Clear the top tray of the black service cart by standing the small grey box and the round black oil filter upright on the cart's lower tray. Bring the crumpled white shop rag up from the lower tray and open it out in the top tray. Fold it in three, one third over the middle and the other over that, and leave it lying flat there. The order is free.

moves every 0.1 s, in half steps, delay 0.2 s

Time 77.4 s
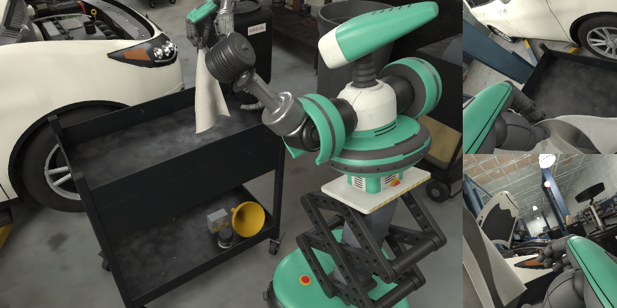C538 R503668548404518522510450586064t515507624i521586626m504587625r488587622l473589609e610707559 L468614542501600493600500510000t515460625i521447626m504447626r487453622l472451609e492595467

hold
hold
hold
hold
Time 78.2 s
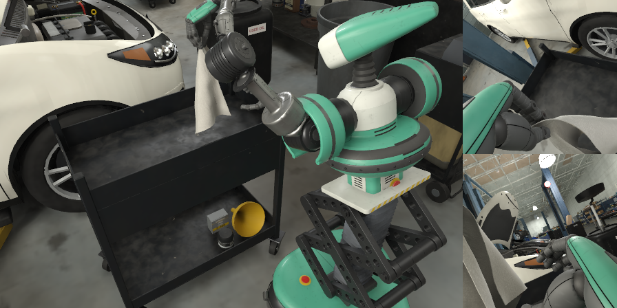C538 R503668548404518522510450586064t515507624i521586626m504587625r488587622l473589609e610707559 L468614542501600493600500510000t515460625i521447626m504447626r487453622l472451609e492595467

hold
hold
hold
hold
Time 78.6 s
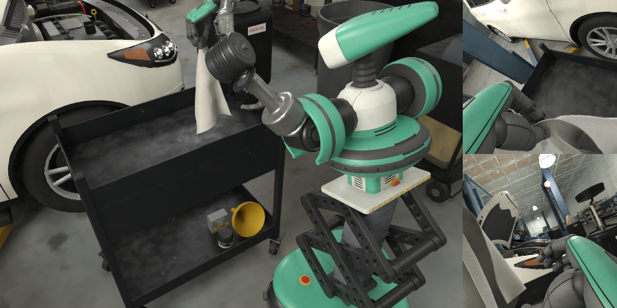C538 R503668548404518522510450586064t515507624i521586626m504587625r488587622l473589609e610707559 L468614542501600493600500510000t515460625i521447626m504447626r487453622l472451609e492595467

hold
R494500497492504502500t500505500i500496500m500495500r500495500l500496500
R486498494483510507500
R479498491475516509500m500495500r500495500e452498464
R474498489472518511500t500504500i500496500m500496500r500496500l499497500e441486470
R469498489472518511500t501507500i500496500m500498500e437476475
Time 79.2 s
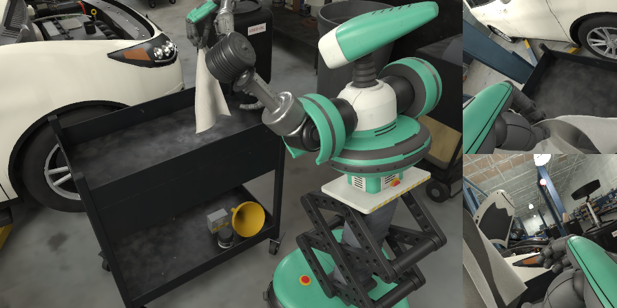C538 R501668548405518524514455588058t515510625i521584626m504583625r488584622l473585610e608707556 L468614542501600493600500510000t515460625i521447626m504447626r487453622l472451609e492595467

R468498490473516510500t500501500i500499500m500498500l500499500e439472476
R462498493480512506500t500506499i500496499m500498499l500499500e445466486
R456500498488508504500t500498500i500499500m500499500e453464498
R455500506e462462509
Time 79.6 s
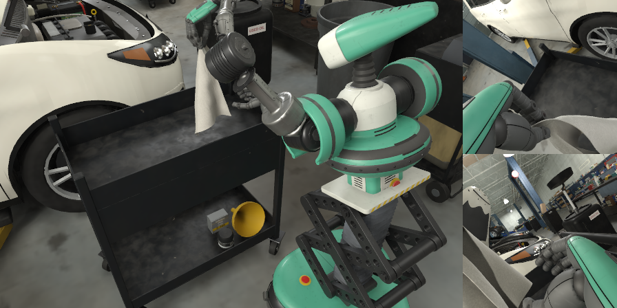C538 R495668546407516533528474592049t515516625i521580626m504580625r488580622l472583609e596704551 L468614542501600493600500510000t515460625i521447626m504447626r487453622l472451609e492595467

R458500511i500501500m500501500e470462516
R466500518e480464522
R473500521e485466524
R479500525e492472523
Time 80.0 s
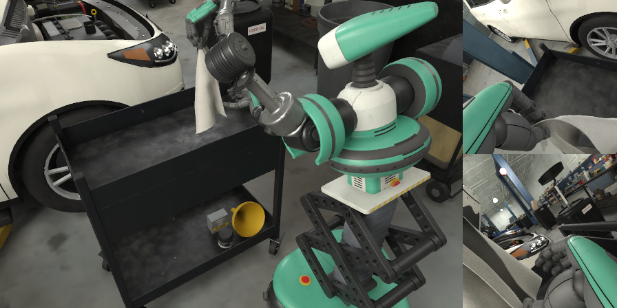C538 R488668547408516535532479593049t515515624i521579626m504579625r488580622l472582609e587696552 L468614542501600493600500510000t515460625i521447626m504447626r487453622l472451609e492595467

R483500523e494478519
R491500514e498488513
hold
hold
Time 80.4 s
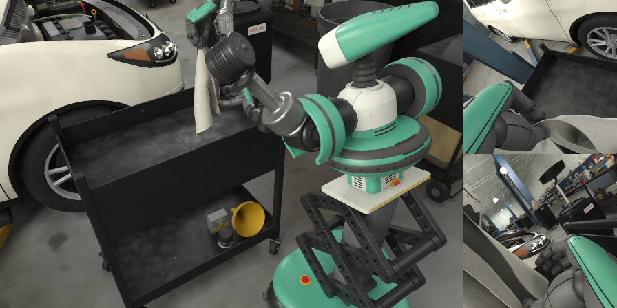C538 R482668552408516535532479593050t515514625i521579625m504580625r488580622l472582609e585690556 L468614542501600493600500510000t515460625i521447626m504447626r487453622l472451609e492595467

R500498500
hold
hold
hold
hold
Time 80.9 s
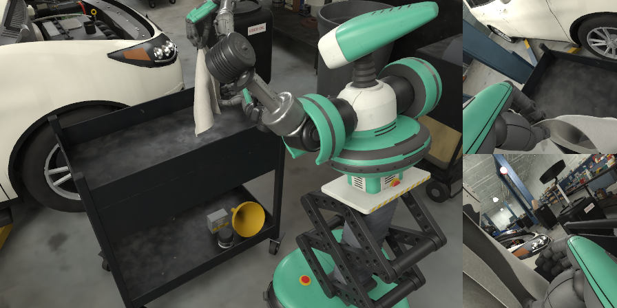C538 R481668552408516535531479593050t515514625i521579625m504580625r488580622l472582609e585689556 L468614542501600493600500510000t515460625i521447626m504447626r487453622l472451609e492595467

hold
hold
hold
hold
hold
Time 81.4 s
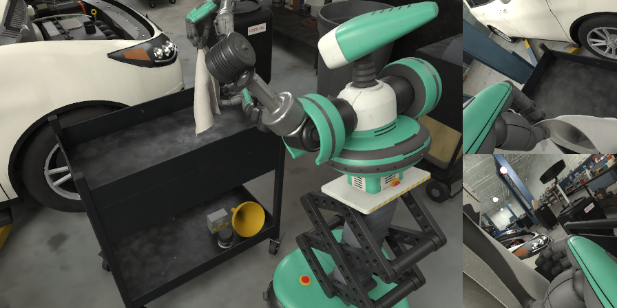C538 R481668552408516535531479593050t515514625i521579625m504580625r488580622l472582609e585689556 L468614542501600493600500510000t515460625i521447626m504447626r487453622l472451609e492595467

hold
R497500499t500503500i500497500m500498500r500497500l500498500
R496500500t500505500i500495500m500496500r500495500l500496500e496488505
R495500498t500505500m500495500r500495500e494482510
R496500500t500505500i500495500m500496500r500495500l500496500e492482511
R496502497t500504500i500496500m500496500r500495500l500496500e493486508
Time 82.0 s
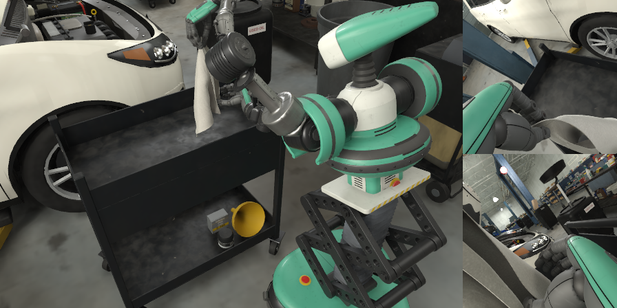C538 R481668552408516535531479593046t515516625i521577625m504578625r488577622l472580609e584689556 L468614542501600493600500510000t515460625i521447626m504447626r487453622l472451609e492595467

Rt500504500i500496500m500496500r500495500l500496500e495486507
R498498496t500504500i500496500m500496500r500495500l500496500e495484507
R500500496t500504500i500496500m500496500r500495500l500496500e497486506
Rt500505500i500496500m500496500r500495500l500495500e497492504
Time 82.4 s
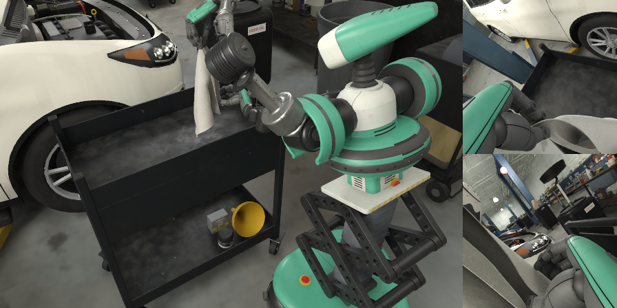C538 R480669552408516535531479593035t515521625i521571625m504573625r488571622l472575609e583685558 L468614542501600493600500510000t515460625i521447626m504447626r487453622l472451609e492595467

Rt500505500i500496500m500496500r500495500l500495500
R499500498t500505500i500496500m500496500r500495500l500495500
R498500496t500505500i500496500m500496500r500495500l500495500
R500500496t500505500i500496500m500496500r500495500l500494500
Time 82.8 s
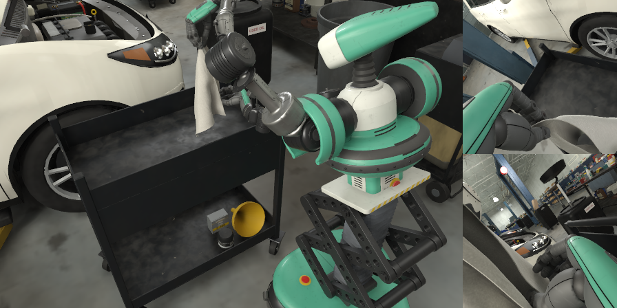C538 R480669551408516535531479593025t515527625i521566625m504568625r488565622l472570609e582684559 L468614542501600493600500510000t515460625i521447626m504447626r487453622l472451609e492595467

Rt500505500i500496500m500496500r500495500l500494500
Rt499505500i500495500m500496500r500495500l501494500
Rt499505500i500495500m500496500r500494500l501494500
Rt500505500i500495500m500496500r500494500l500494500
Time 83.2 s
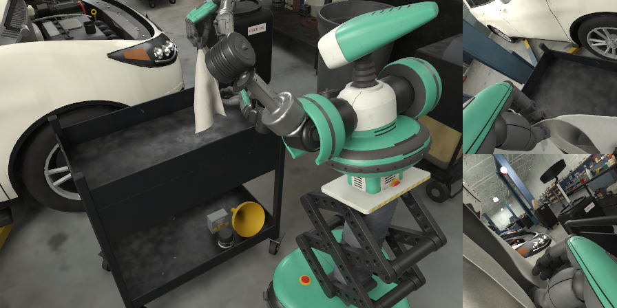C538 R480669551408516535531479593013t516533625i521561625m504562625r488558622l472562610e582684559 L468614542501600493600500510000t515460625i521447626m504447626r487453622l472451609e492595467

Rt500505500i500495500m500496500r500494500l500494500
Rt500506500i500495500m500496500r500494500l500494500
Rt500506500i500495500m500495500r500495500l500494500
Rt500507499i500494499m500495500l500495499
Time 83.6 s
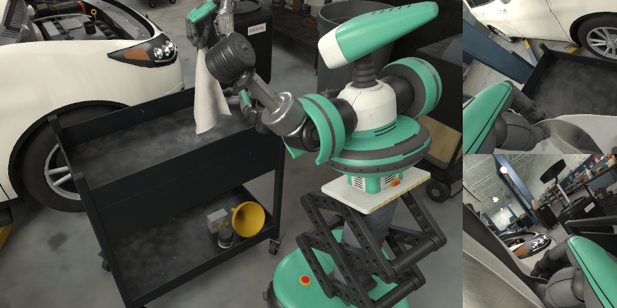C538 R480669551408516535531479593002t515539625i521555626m504557625r488551622l472555610e582684559 L468614542501600493600500510000t515460625i521447626m504447626r487453622l472451609e492595467

Rt500507499i500493498m500495500
Rt500506499i500493498m500495500
Rt500503499i499497499m500495500
Rt500504498
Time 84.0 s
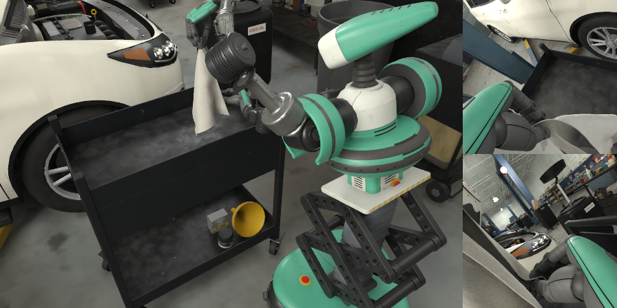C538 R480669551408516535531479593000t515541626i522554626m504553626r488547622l472549609e582684559 L468614542501600493600500510000t515460625i521447626m504447626r487453622l472451609e492595467

R500500496t501519494i498489496m500494497
Rt503532487i498483493m501492495
Rt505541481i498478491m501489494
hold
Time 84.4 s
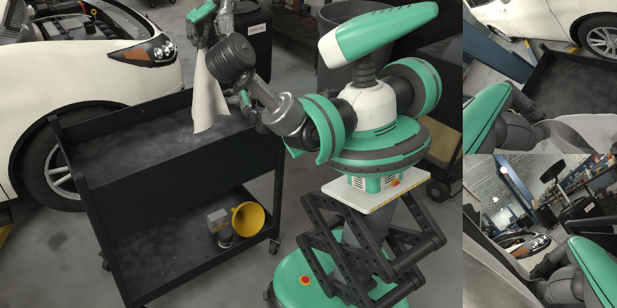C538 R480669551408516535531479593000t515539626i521552626m504550626r488547622l472549609e582684559 L468614542501600493600500510000t515460625i521447626m504447626r487453622l472451609e492595467

Rt505539481
Rt504539481i498478490
R500498500
R501496502499498498500
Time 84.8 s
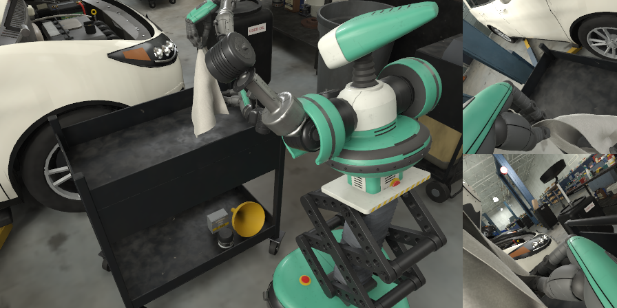C538 R480669550408516535531479593000t515543625i522551626m503551626r488547622l472549609e582684558 L468614542501600493600500510000t515460625i521447626m504447626r487453622l472451609e492595467

R505488502500496491500 L500498496506506499500
R512480501501492484500e505478527 L498498492511512499500
R515476499500490479500e506462537 L496498488514516497500
R514476501499490478500e505452540 L496500488514516497500
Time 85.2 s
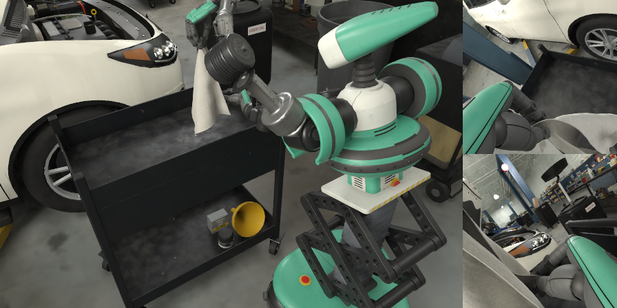C538 R480668551408520533529478593000t515543625i521552626m503551626r488547622l472549609e582683559 L468614542501600496600499507000t515460625i521447626m504447626r487453622l472451609e492595466

R513476502499490478500e504450537 L497498490516516496500
R514474501501488477500e505450536 L497498490514514497500
R516470501499488473500e507446535 L494500489512514498500
R518466504498486471500e509440534 L493500488509514500500
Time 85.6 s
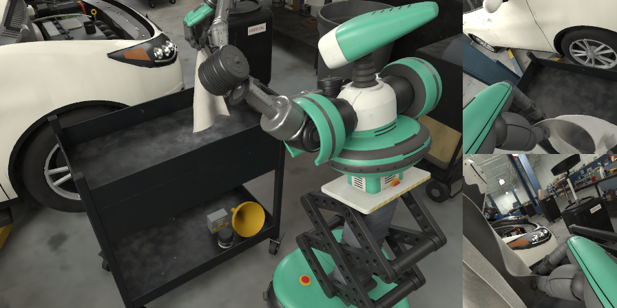C538 R483664551410534527518475595000t515543625i521552626m503551626r488547622l472549609e583675567 L467614540503600506600497496000t515460625i521447626m504447626r487453622l472451609e488599458

R520462503498486467500e510436531 L495498487506514499500
R520462503498484467500e513434529 L495498487504514500500
R522462502499482469500e517434527 L492500486504516500500
R522462502497480470500e520436525 L492500484504518500500
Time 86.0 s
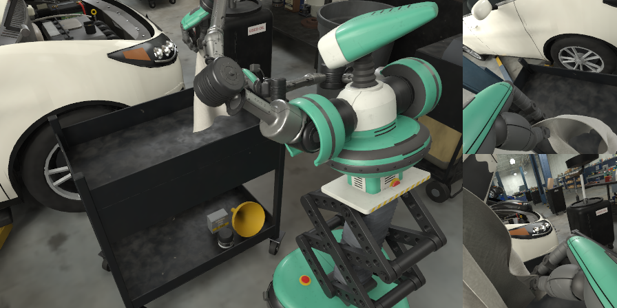C538 R487658551417552518504473596000t515543625i521552626m503551626r488547622l472549609e585663573 L466614538505599511599497486000t514460625i521448626m504447626r487453622l472451609e485603452

R522462502498478471500e525438525 L491500482504520500500
R522460502498476471500e525450521 L490502481503520501500
R522460499499474476500e525468518 L486506474500522500500
R524458499499472478500 L484506465500526500500
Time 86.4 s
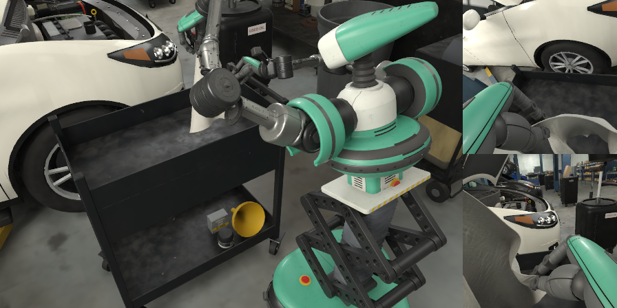C538 R491652551426567508487475596000t515543625i521552626m503551626r488547622l472549609e589650579 L464614535506599513597497475000t514460625i521448626m504447626r487453622l472451609e483608447

R524456494499470480500 L480512458500528500500
R525454491500468482500 L481518456503530501500
R525452487499468485500 L481526456500532500500
R526452484498468488500 L483532455500534500500
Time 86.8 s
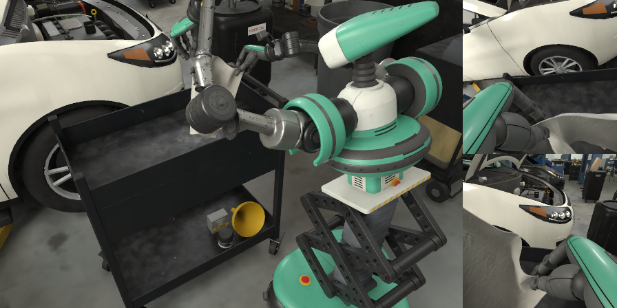C538 R496644550438578494465479591000t515544625i521552626m503551626r488547622l472549609e594645582 L461616529508599512591498458000t514460625i521448626m504447627r487453622l472451609e480615441

R522456482497468490500 L485538454497532499500
R520460483498470492500e513486507 L486540453499530498500
R517466482497474495500e518476509 L488538456497524499500
R517470484496480497500e520472508 L489534463499520498500
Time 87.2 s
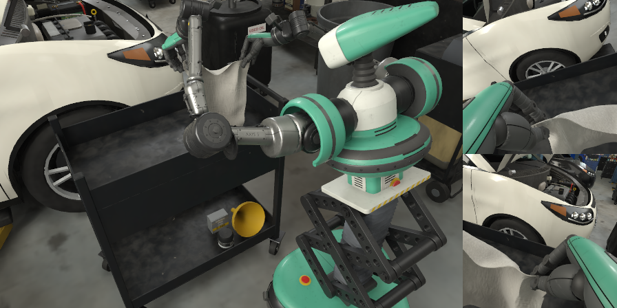C538 R502634546449583479442485580000t515544625i521551626m503551626r488547622l472549609e597642584 L457623518511599509578497437000t513460625i521448626m504447627r487453622l472451609e478628434

R510480490e514478504 L495520478
R505490497498496501500
L500500500498500501500
hold
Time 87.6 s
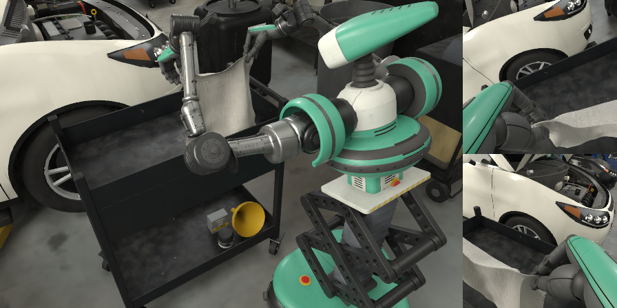C538 R505629543453584472433487573000t515544625i521551626m503551626r488547622l472549609e600637585 L455629512513599507570496428000t513460625i521448626m504446627r487453622l472451609e477639430

R500500500
hold
hold
hold
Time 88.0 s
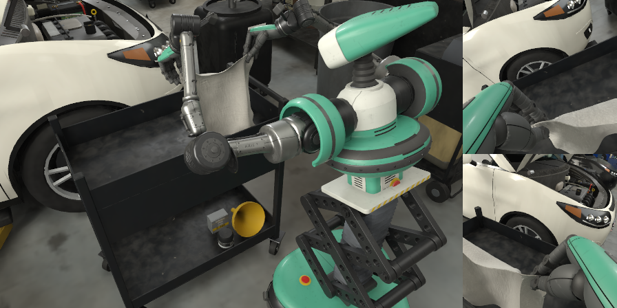C538 R505629543453584471432487573000t515544625i521551626m503551626r488547622l472549609e600637585 L455629512512599507570496428000t513460625i521448626m504446627r487453622l472451609e477639430

hold
hold
hold
hold
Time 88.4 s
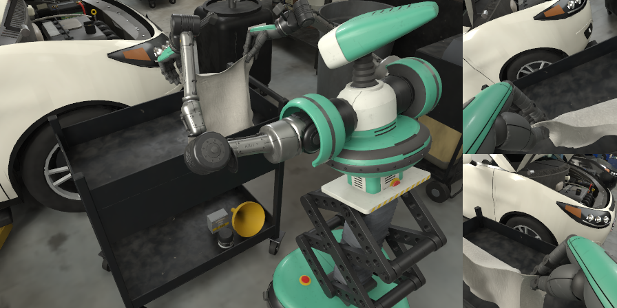C538 R505629543453584471432487573000t515544625i521551626m503551626r488547622l472549609e600637585 L455629512512599507570496428000t513460625i521448626m504446627r487453622l472451609e477639430

hold
hold
hold
hold
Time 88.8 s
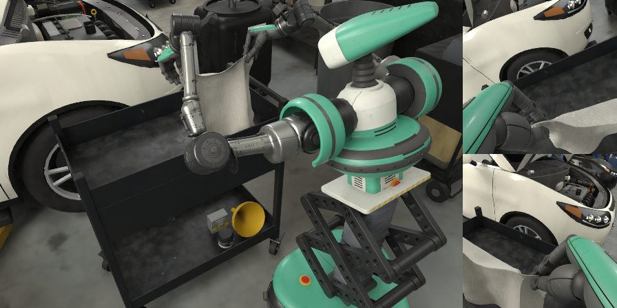C538 R505629543453584471432487573000t515544625i521551626m503551626r488547622l472549609e600637585 L455629512512599507570496428000t513460625i521448626m504446627r487453622l472451609e477639430

hold
hold
hold
hold
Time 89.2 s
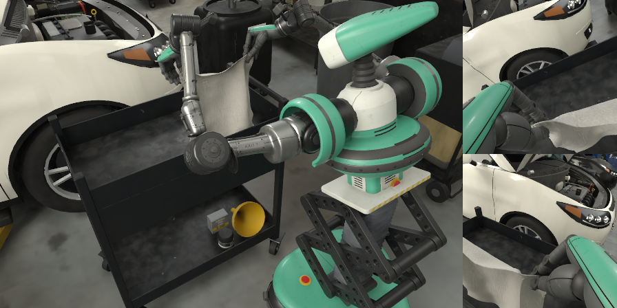C538 R505629543453584471432487573000t515544625i521551626m503551626r488547622l472549609e600637585 L455629512512599507570496428000t513460625i521448626m504446627r487453622l472451609e477639430

hold
hold
hold
hold
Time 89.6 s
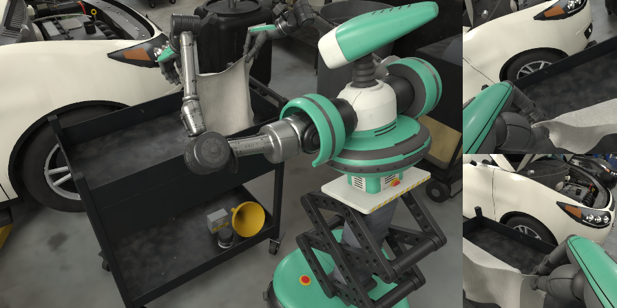C538 R505629543453584471432487573000t515544625i521551626m503551626r488547622l472549609e600637585 L455629512512599507570496428000t513460625i521448626m504446627r487453622l472451609e477639430

hold
hold
hold
hold
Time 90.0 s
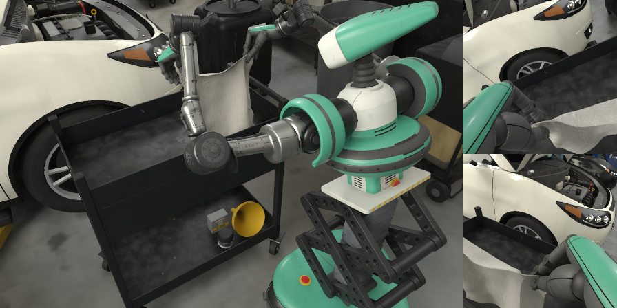C538 R505629543453584471432487573000t515544625i521551626m503551626r488547622l472549609e600637585 L455629512512599507570496428000t513460625i521448626m504446627r487453622l472451609e477639430

hold
hold
hold
hold
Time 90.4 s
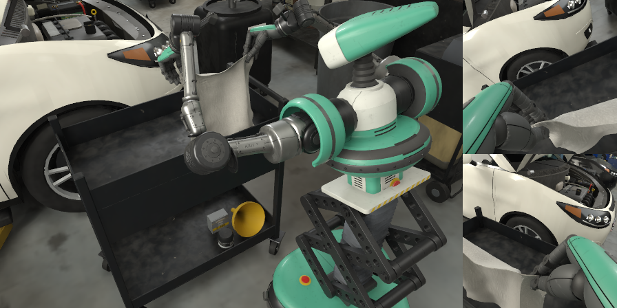C538 R505629543453584471432487573000t515544625i521551626m503551626r488547622l472549609e600637585 L455629512512599507570496428000t513460625i521448626m504446627r487453622l472451609e477639430

hold
R500502500502500499500 L500500500
R499512503509502495500 L496510502500504500500
R498522505516506492500 L493522504500506500500
R498528508519508490500 L490530507498506501500
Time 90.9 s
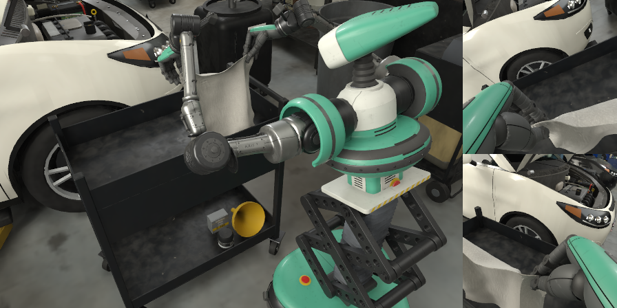C538 R505629543453584471432487573000t515544625i521551626m503551626r488547622l472549609e600637585 L455629512512599507570496428000t513460625i521448626m504446627r487453622l472451609e477639430

R496532509522508491500 L489532508499506503500
R494538514524510490500 L487536514499508503500
R490544519527512488500 L483544520499508503500
R481550528528514489500 L477552530500510504500
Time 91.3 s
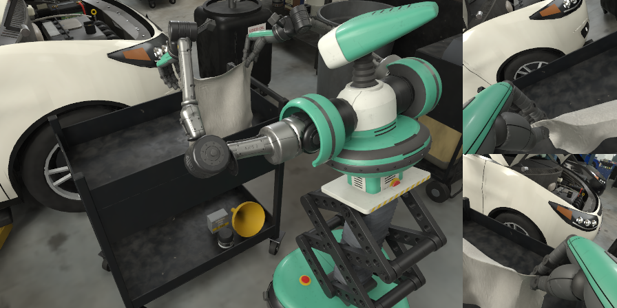C538 R504634545458589484435482574000t515544625i521551626m503551626r488547622l472549609e599635584 L453634514512599505567496426000t513460625i521448626m504446627r487453622l472451609e477642430

R475554538528514489500 L472556537502510504500
R470556545528514492500 L471558547505508504500
R468556551526512493500e485498490 L467556554506508506500
R465554553520510496500e490504494 L466554556506506506500
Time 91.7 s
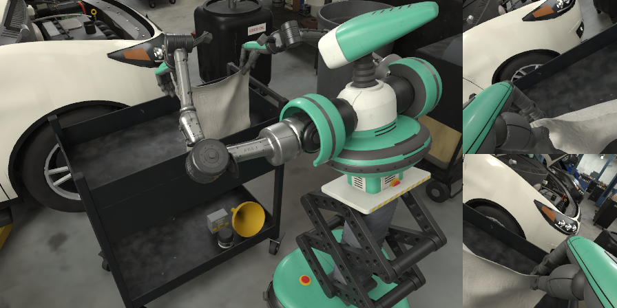C538 R502643550463593503439474575000t515544625i521551626m503551626r488547622l472549609e596634582 L450643518510599504562497422000t513460625i521448626m504446627r487453622l472451609e476645430

R464552555517510498500e487508493 L465552557506506506500
R465552557513508500500 L464552560506504506500
R463552558509506500500 L464552560505502504500
R463552558506506499500 L466552559506500503500
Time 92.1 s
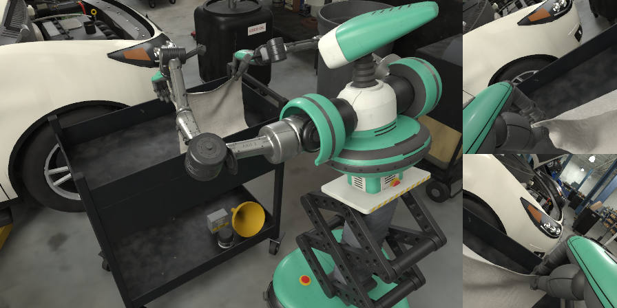C538 R494656563469592522445463575000t515544625i521551626m503551626r488547622l472549609e593634580 L442656530507600507558502418000t513460625i521448626m504446627r487453622l472451609e476642432

R465556557 L467554558506500503500e490474537
R467558554502502499500 L466558555505500504500e489480542
R467560554499502498500 L467560554
R469560553498502496500 L467560554504500503500
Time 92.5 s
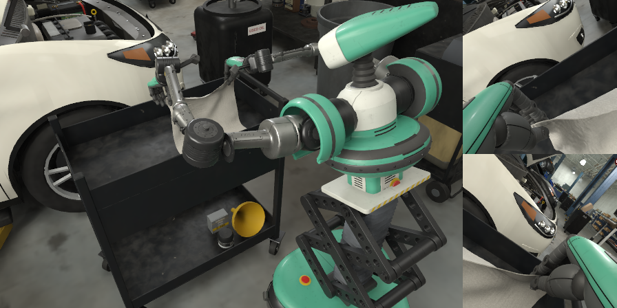C538 R488665573471591528447460575000t515544625i521551626m503551626r488547622l472549609e591640580 L435665541505599509556505418000t513460625i521448626m504446627r487453622l472451609e474635438

R469562553496500497500e486526491 L469562553504498503500
R468562551494500497500e485526490 L468562551503496505500
R468562551494500497500e484528486 L468562551503496505500
R468564551492500498500e482532483 L468564551503496505500
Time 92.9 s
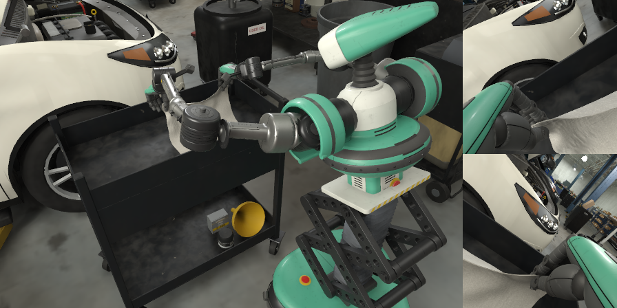C538 R480679586474593527447462576000t515544625i521552626m503551626r488547622l472549609e589646578 L428679553503599511556507418000t513460625i521448626m504446627r487453622l472451609e472631449

R470560550491498500500 L470562550503496505500
R474556545492498502500 L474556545503496505500
R478550539492498502500 L478548539505496504500
R479540534495498503500 L480540535505496504500
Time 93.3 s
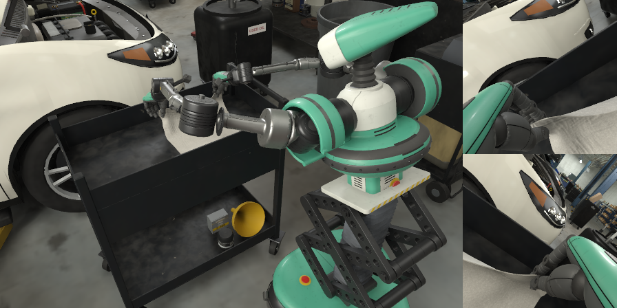C538 R474691595476594523446467578000t515544625i521552626m503551626r488547622l472549609e585652575 L422691562500599512557510419000t513460625i521448626m504446627r487453622l472451609e470631462

R485534526495498503500 L483534527503498505500
R491520516 L491522516
L497508506
hold
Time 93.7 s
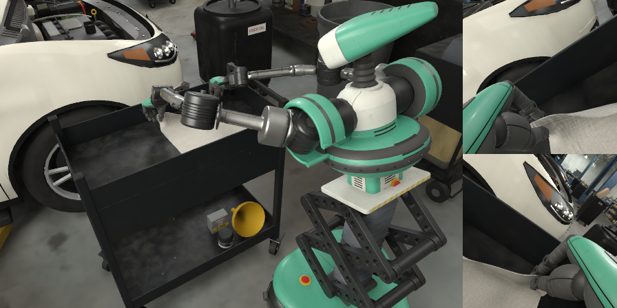C538 R469701603474595517445471578000t515544625i521552626m503551626r488547622l472549609e581657571 L417702571496599514559513420000t513460625i521448626m504446627r487453622l472451609e470634472

hold
hold
hold
hold
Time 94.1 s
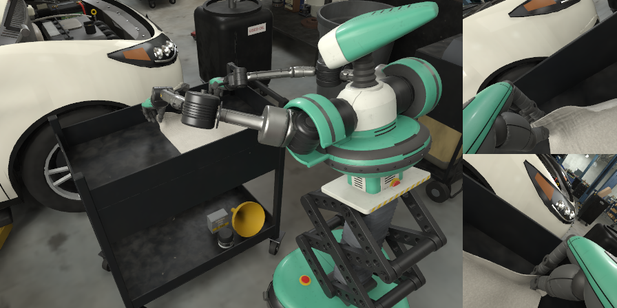C538 R469702604474595517445471578000t515544625i521552626m503551626r488547622l472549609e581657570 L416703572495599514559514420000t513460625i521448626m504446627r487453622l472451609e470635473

L499498498
hold
L499500498
hold
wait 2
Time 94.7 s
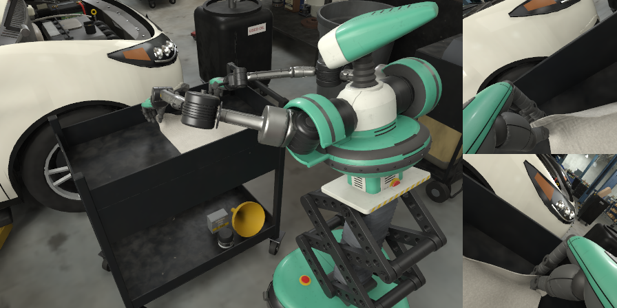C538 R469702604474595517445471579000t515544625i521552626m503551626r488547622l472549609e581657570 L416703572495599514559514420000t513460625i521448626m504446627r487453622l472451609e470635473

hold
R507490487507502501500 L507488487504504500500
R515482472514504501500 L515478472510508502500
R525476457517506502500 L523470458513510502500
R530474450515506503500e519502519 L530472450515512503500
R533482446512504501500 L535482447515512503500
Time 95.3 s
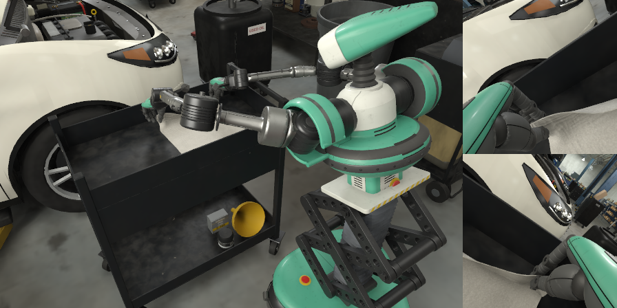C538 R470701603473594520446468578000t515544625i521552626m503551626r488547622l472549609e582657572 L417702570496599516557515419000t513460625i521448626m504446627r487453622l472451609e470634468

R534492444506502499500 L536494445514512504500
R533510446500500496500 L535510447511510503500
R530522450494500489500 L534524448511510503500
R525532457487500484500 L529534457508508502500
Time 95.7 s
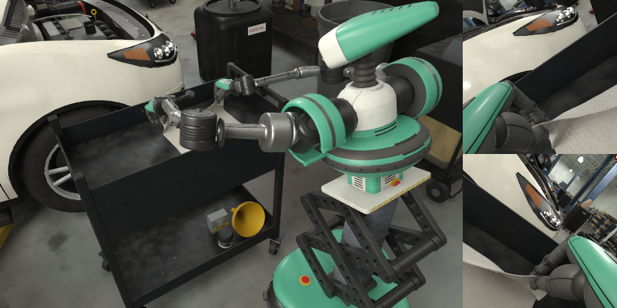C538 R476697591473591530449460576000t515544625i521552626m503551626r488547622l472549609e586657576 L424697559494596527549526417000t513460625i521449626m504446627r487453622l472451609e470637450

R520534465484500483500 L524538465
R514534475483500484500e495504496 L517538473502504499500
R509528484485500485500 L512532480
R505514493491500491500 L506518490
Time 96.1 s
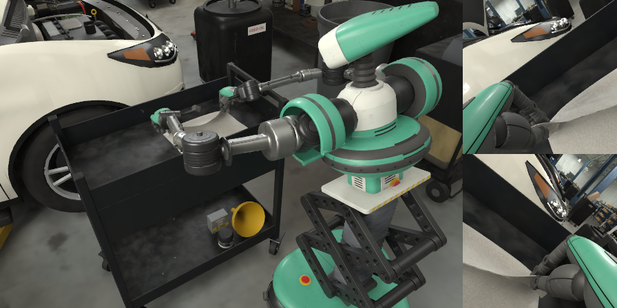C538 R482703582481595524446469578000t515544625i521552626m503551626r488547622l472549609e587660576 L429703550494594533544532416000t513460625i521449626m504446627r487453622l472451609e473645438

L503506496
hold
hold
hold
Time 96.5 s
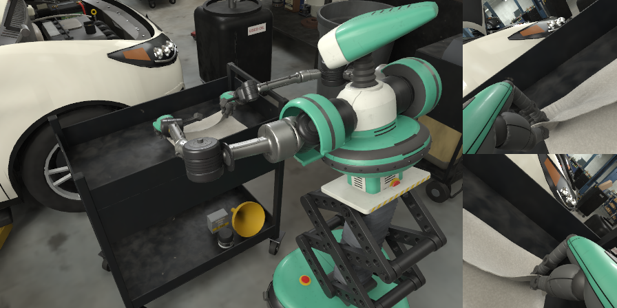C538 R483707580487598517445478580000t515544625i521552626m503551626r488547622l472549609e586660575 L431707548495594533543532416000t513460625i521449626m504446627r487453622l472451609e474647435

hold
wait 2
Rt503527488i498486494m501495496r499505501l499505502 Lt505474488i498513494m500506496r499495501l498495501
Rt501499498i500506500m501510499r499516501l497515503 Lt503499498i500494500m499489500r499486501l497482502
Rt500473500i501522500m501522501r499525501l499527501 Lt502523501i500479501m500480500r499469502l500470500
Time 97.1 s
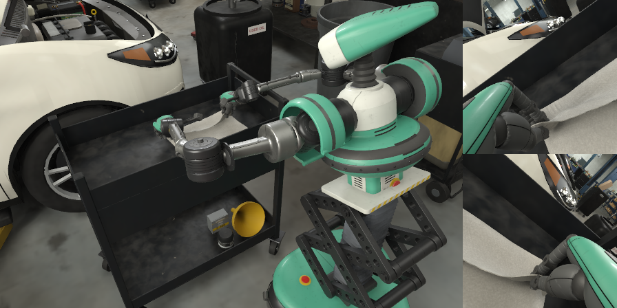C538 R483707580487598517445478580000t515544625i521552626m503551626r488547622l472549609e586660575 L431708548495594533544532416000t513460625i521449626m504446627r487453622l472451609e474647435

Rt501470500i501526499m501527501r500524500l501527499 Lt503528501i501476500m500478499r500471500
Rt501469499i500523498m501519499r501515499 Lt501527500i500480499m500484498r501482499
Rt500487499i500511499m500510498r501509498l502509498 Lt500512499i500488499m500492499r501493498l501493499
Ri500503500m500503499r501506499l501503499 Lt500504499
